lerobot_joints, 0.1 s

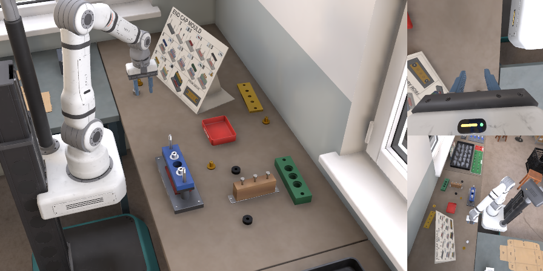R joints -44 4 130 0 47 133, 317 246 870, 0 -1 -100, -100 -1 0, 43. Torso joints 353. Base. Camera 69 -1370 2015, 22 73 -65, 96 -29 0
{"j1.pos": -43.9, "j2.pos": 3.5, "j3.pos": 129.8, "j4.pos": -0.4, "j5.pos": 47.0, "j6.pos": 133.4, "grip.pos": 39, "t1.pos": 353.2, "forward.pos": 0.0, "left.pos": 0.0, "turn_left.pos": 0.0}

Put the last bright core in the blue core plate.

{"j1.pos": -50.0, "j2.pos": 9.4, "j3.pos": 124.3, "j4.pos": 0.2, "j5.pos": 46.4, "j6.pos": 139.1, "grip.pos": 39, "t1.pos": 353.2, "forward.pos": 0.1, "left.pos": 0.0, "turn_left.pos": 0.0}
